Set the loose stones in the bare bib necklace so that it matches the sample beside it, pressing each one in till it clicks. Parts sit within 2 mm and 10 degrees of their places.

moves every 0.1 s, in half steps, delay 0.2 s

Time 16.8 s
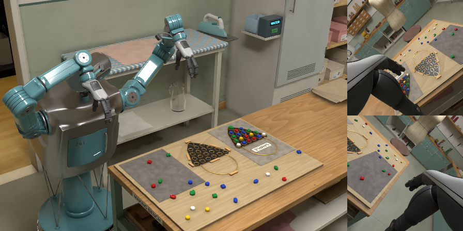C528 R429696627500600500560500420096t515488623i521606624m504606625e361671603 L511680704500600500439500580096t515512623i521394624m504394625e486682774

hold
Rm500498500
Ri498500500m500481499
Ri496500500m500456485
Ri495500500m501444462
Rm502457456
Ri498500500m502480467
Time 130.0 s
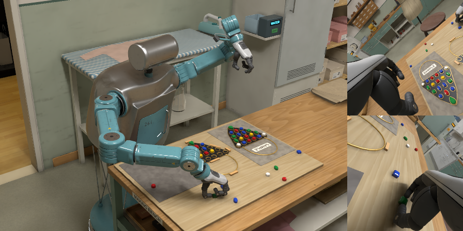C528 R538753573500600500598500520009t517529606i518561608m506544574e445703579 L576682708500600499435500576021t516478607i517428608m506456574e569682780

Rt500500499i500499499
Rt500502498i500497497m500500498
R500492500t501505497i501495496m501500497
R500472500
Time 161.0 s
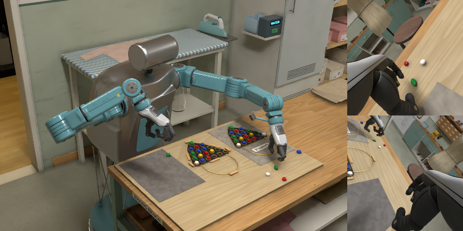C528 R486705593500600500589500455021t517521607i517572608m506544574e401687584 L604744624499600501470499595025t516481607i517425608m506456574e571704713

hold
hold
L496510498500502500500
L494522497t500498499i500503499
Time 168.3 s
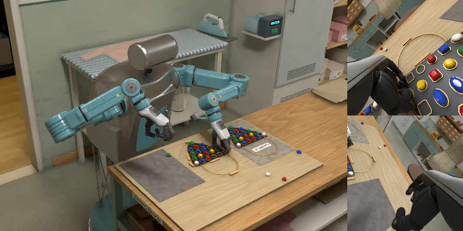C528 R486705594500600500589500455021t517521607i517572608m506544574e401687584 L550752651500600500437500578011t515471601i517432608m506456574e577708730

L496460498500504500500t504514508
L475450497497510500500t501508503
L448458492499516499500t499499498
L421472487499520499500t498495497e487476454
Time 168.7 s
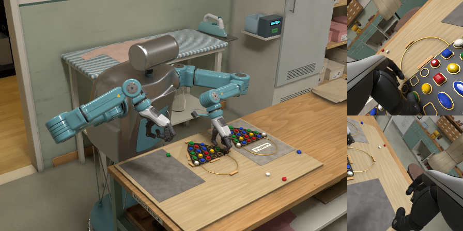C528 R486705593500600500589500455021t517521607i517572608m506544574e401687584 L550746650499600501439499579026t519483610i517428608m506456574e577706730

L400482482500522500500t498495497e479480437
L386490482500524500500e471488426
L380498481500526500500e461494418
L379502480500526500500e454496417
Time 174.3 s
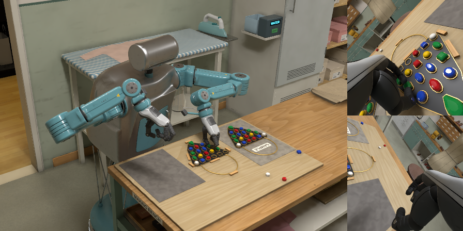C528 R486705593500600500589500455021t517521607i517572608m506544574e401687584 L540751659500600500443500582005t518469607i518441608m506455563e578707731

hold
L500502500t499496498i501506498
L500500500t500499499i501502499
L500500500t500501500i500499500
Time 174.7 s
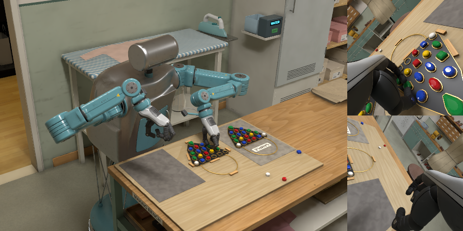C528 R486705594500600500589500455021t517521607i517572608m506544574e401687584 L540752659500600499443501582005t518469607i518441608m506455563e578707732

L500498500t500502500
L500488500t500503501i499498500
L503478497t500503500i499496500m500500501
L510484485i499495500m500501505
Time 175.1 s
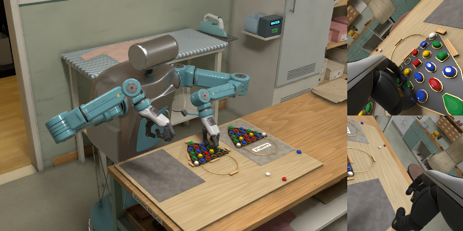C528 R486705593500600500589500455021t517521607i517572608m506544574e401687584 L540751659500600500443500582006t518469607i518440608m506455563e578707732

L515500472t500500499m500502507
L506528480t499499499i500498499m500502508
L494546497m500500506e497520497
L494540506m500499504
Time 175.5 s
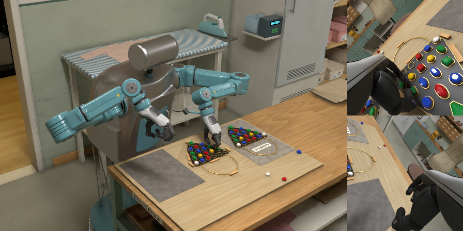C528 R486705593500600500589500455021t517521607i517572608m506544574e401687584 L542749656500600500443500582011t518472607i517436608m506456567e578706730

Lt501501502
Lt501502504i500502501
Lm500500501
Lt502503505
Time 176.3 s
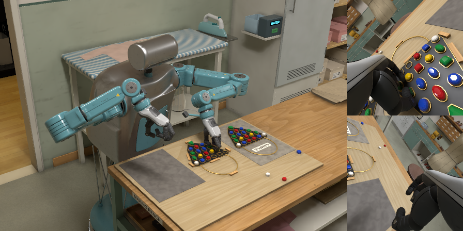C528 R486705594500600500589500455021t517521607i517572608m506544574e401687584 L541751655500600499443501582009t517470603i517434607m506456574e577707730

L542460466500496500500t499501499i500500499
L562474446500494500500t499497498
L578482431500494500500e495486480
L587490423499494499500e491490470
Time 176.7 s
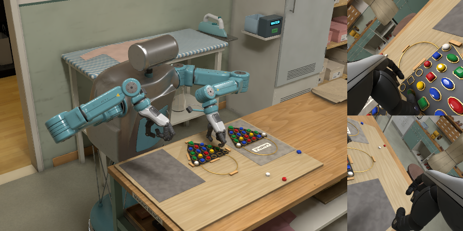C528 R486704594500600500589500455021t517521607i517572608m506544574e401687584 L546743651500600500442500581026t517483609i516427608m506456574e577703729

L593494420499494499500t500499499e488496464
L595498420499494499500e484500457
L595502418499494499500e479500446
L595506418499494499500e473502437
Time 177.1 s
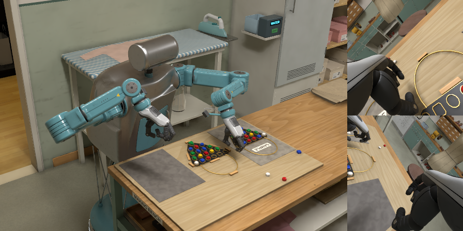C528 R486704593500600500589500455021t517521607i517572608m506544574e401687584 L564740636500600501438499579022t517479607i517428608m506456574e575701723

L591512422499494499500e466504433
L584516429499494499500
L567524442497494497500
L546534459497494497500
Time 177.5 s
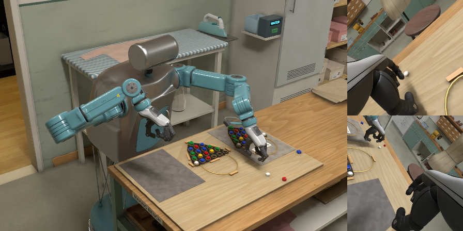C528 R486705593500600500589500455021t517521607i517572608m506544574e401687584 L584742619499600501435499576021t517478606i517428608m506456574e570701710

L528532474
L510518488499498499500
hold
hold
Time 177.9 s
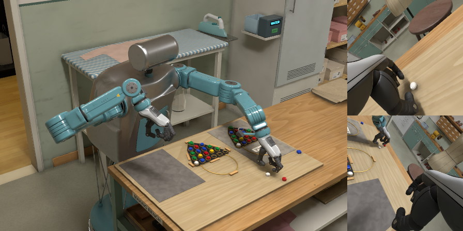C528 R486705593500600500589500455021t517521607i517572608m506544574e401687584 L594747610500600501432499574021t517478606i517428608m506456574e562703699

L499514499t500498500i500503500
L497526494t501495500i501505500
L497526494
L497518497i501505500
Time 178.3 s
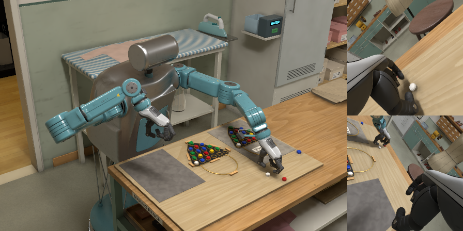C528 R486705593500600500589500455021t517521607i517572608m506544574e401687584 L595749609500600500432500573021t517478606i517428608m506456574e561704698

Lt500498500i500505500
L499504499i500505500
Lt500498500i500505500
Lt500497500i500505500
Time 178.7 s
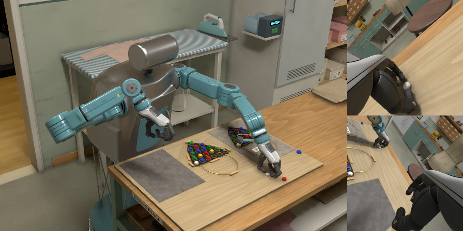C528 R486705593500600500589500455021t517521607i517572608m506544574e401687584 L594753608500600500432500573013t517473606i518434608m506456574e561706698

Lt501496500i501505500
Lt500496500i500505500
Lt500496500i500505500
Lt500500499i500501499
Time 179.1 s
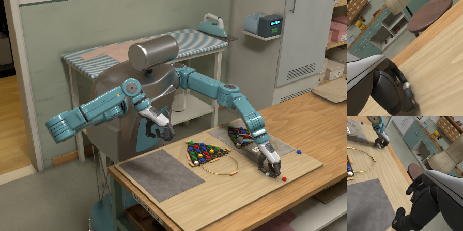C528 R486705593500600500589500455021t517521607i517572608m506544574e401687584 L594753608500600500432500573007t517470606i518440608m506456574e561706697

Lt501498498i501503497m500500499
L501492501m500500497
L500474500t500496499i501505498
L488462511500502500500t500496498m500500497
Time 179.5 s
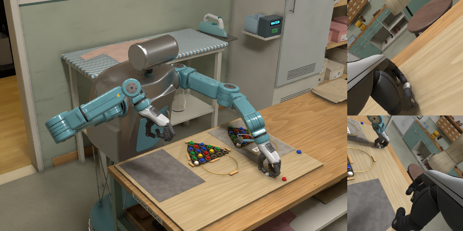C528 R486705593500600500589500455021t517521607i517572608m506544574e401687584 L594753608500600500432500573006t518470606i518441608m506456574e561706697

L468464533500504500500t500495498i501506498m500500497
L449476560t500495497i501507497m500500497e553488573
L432488579500504500500e554490586
L421496589501506501500m500500497e547496587
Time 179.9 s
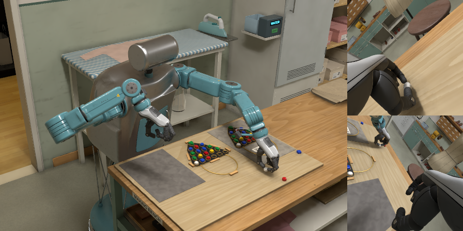C528 R486705593500600500589500455021t517521607i517572608m506544574e401687584 L591747611501600500433500574005t518468607i518441609m507456570e564704702

L416498594501506501500e538502580
L413500594501504501500e528502573
L411502595501504501500m500500497e521502566
L419506588503506503500e514502553
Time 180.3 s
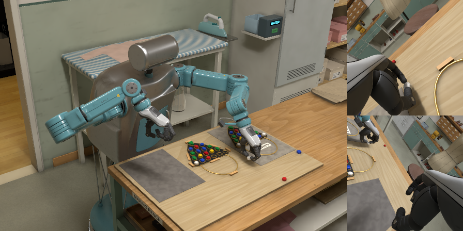C528 R486705593500600500589500455021t517521607i517572608m506544574e401687584 L575745629501600500436501577005t518468607i518441609m507456566e574703720

L433512575e510506543
L453518553501502501500m500499498e506508527
L475526526501502501500
L493528507
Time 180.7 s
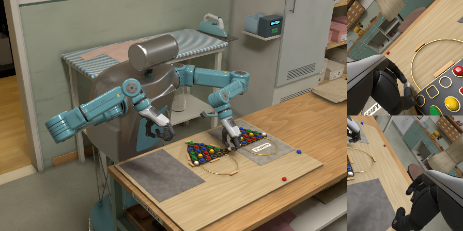C528 R486705593500600500589500455021t517521607i517572608m506544574e401687584 L559746647501600500438501579005t518468607i518441609m507456564e578704732

hold
hold
hold
L500500500
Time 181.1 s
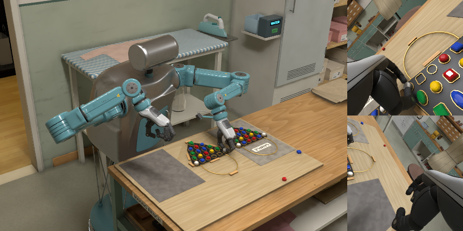C528 R486705593500600500589500455021t517521607i517572608m506544574e401687584 L556750650500600500439500579005t518468607i518441609m507455562e578706733

hold
L500502500
L501504499500498500500
L501510499
L500514500
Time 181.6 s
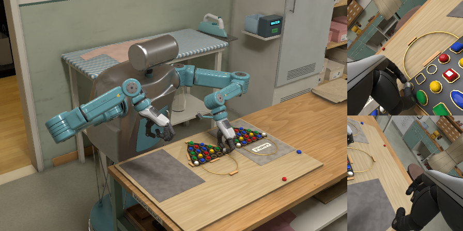C528 R486705593500600500589500455021t517521607i517572608m506544574e401687584 L556750650500600500439500579005t518468607i518441609m507455562e578706733

hold
hold
L500508500
hold
hold
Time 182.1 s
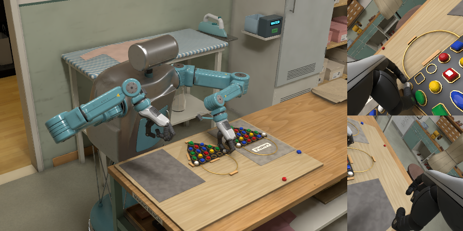C528 R486705594500600500589500455021t517521607i517572608m506544574e401687584 L556752650500600500438500579005t518468607i518441609m507455562e578707733

L500504500t500497499i501504498
L500500500t500499500i500501500
L500498500t500501500i500499500
L500496500t500502500i500498500
L500488500t500503501i500497500
L501480499t500503500i499495500m500501503
L510484485t500501499i499496499m500501506
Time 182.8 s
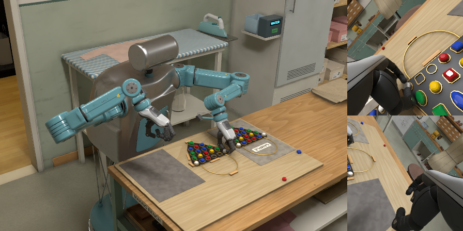C528 R486705593500600500589500455021t517521607i517572608m506544574e401687584 L556751650500600500438500579006t518469607i518440609m507455562e578707733

L519500474
L512528480m500500506
L497548497m500500506
L493538504m500500505
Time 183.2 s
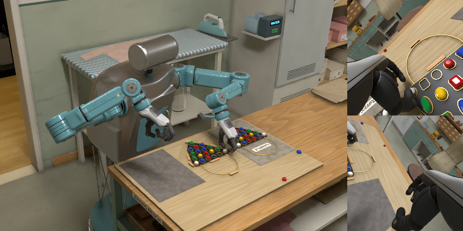C528 R486705593500600500589500455021t517521607i517572608m506544574e401687584 L558749647500600500438500579010t518471607i517435608m507456567e578706731

Lt501501503
Lt502503506
L503530500t503504507
Lt503505507
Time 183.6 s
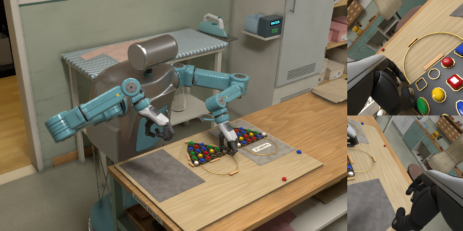C528 R486704594500600500589500455021t517521607i517572608m506544574e401687584 L557752647500600500438500579007t516468601i517435608m507456573e577708731

L504512499t503513508i499494500m500500501e501496504
L509482497t503514508i499493500e501480501
L506456497t503515507e501472501
L501442501t501511503e500470500
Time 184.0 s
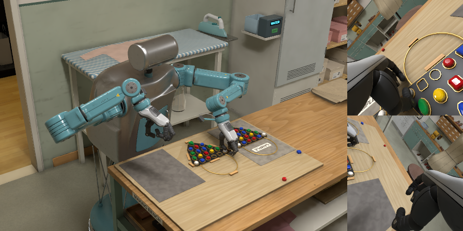C528 R486705593500600500589500455021t517521607i517572608m506544574e401687584 L558751647500600500438500579012t517471605i517432608m507456574e578707731

L499442501t499500498e500470500
L500450500t498496497e500470500
L501462499t498495497e500480500
L500480500e500490500
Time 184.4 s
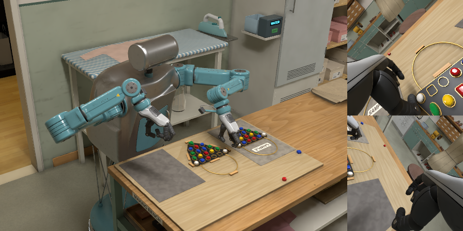C528 R486705593500600500589500455021t517521607i517572608m506544574e401687584 L558740647500600500438500579025t518482609i517428608m507456574e578701731

hold
hold
hold
hold
B500500495
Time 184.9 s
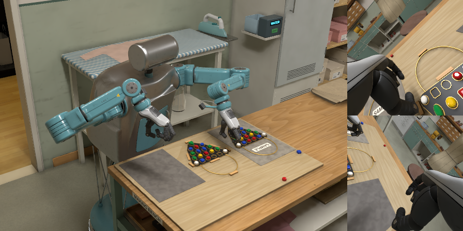C528 R486705593500600500589500455021t517521607i517572608m506544574e401687584 L558736647500600500438500579022t517479607i517428608m507456574e578698731

B500500483
B500500466
B500500450
B500500441
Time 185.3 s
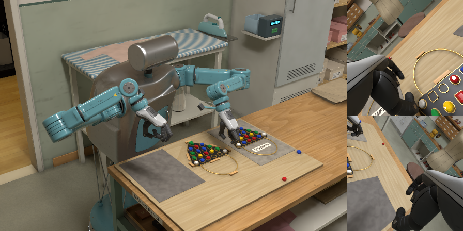C528 R482704592500600500588500452021t517521607i517572608m506544574e398687585 L556736643500600500441500581022t517479607i517428608m507456574e578698728

B499500439
B499500444
B500501454
B500501470
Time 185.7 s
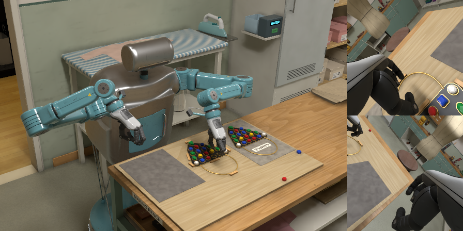C528 R458705587500600500578500437021t517521607i517572608m506544574e376687595 L540736624500600500456500590022t517479607i517428608m507456574e577698705

B500500487
hold
hold
hold
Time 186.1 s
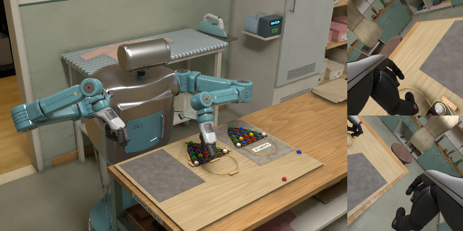C528 R448705586500600500573500431021t517521607i517572608m506544574e364687602 L533736617500600500463500593022t517479607i517428608m507456574e575698691

hold
hold
L524502507
L550506517500502500500
L576508525
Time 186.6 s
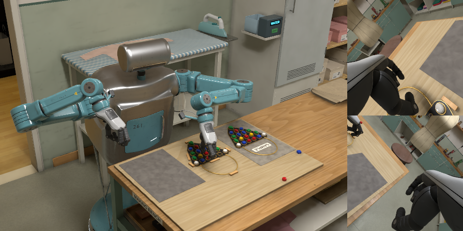C528 R449705586500600500573500431021t517521607i517572608m506544574e364687602 L533736617500600500463500593022t517479607i517428608m507456574e575698692

L591510530499504502500
L606512533
L614514538500504500500e524508590
L616512539e517504586
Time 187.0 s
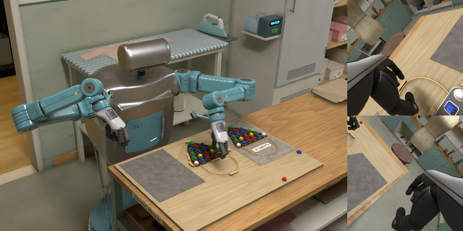C528 R449705586500600500573500431021t517521607i517572608m506544574e364687602 L547738621500600500465500594022t517479607i517428608m507456574e581701704

L617510537500504500500e511504578
L615506536
L617504537501504498500
L616500539
